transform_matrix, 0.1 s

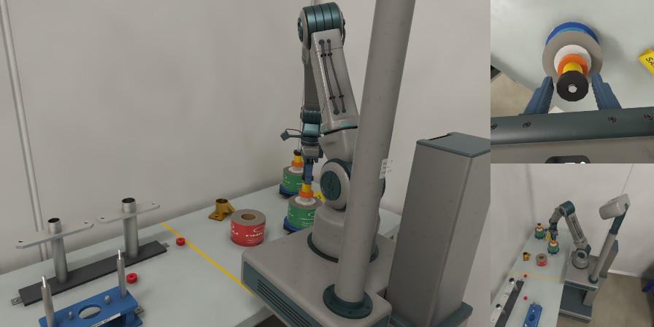R 408 -231 206, 0 0 -100, 78 -63 0, 52. Base. Camera -399 641 654, 76 -57 -33, -59 -81 4
matrix: 0.626 0.780 -0.002 0.408 0.780 -0.626 -0.003 -0.231 -0.004 0.000 -1.000 0.206; gripper: 0.052
base: 0.000 0.000 0.000

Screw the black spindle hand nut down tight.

matrix: 0.187 0.982 -0.008 0.407 0.982 -0.187 0.000 -0.232 -0.001 -0.008 -1.000 0.206
